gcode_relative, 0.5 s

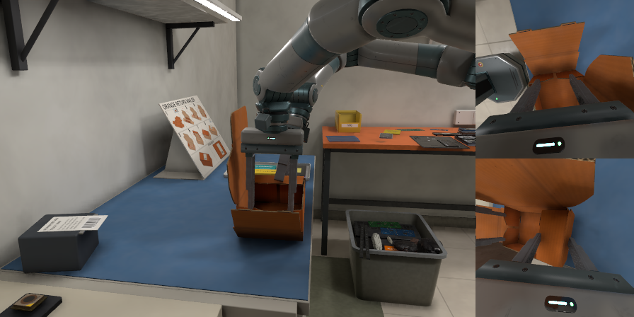R 633 -60 76, 21 46 -86, 0 -88 -47, 72. L 639 153 83, 2 0 -100, 100 0 2, 76. Base. Camera 562 947 374, 18 -96 -23, -98 -18 -2

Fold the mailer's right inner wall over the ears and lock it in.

T1 G91 G1 X-0.9 Y-3.0 Z-32.6 A-15.4 B0.1 C0.0 S50.3
T2 G91 G1 X-0.1 Y-0.4 Z0.1 A0.0 B0.0 C0.0 S77.5
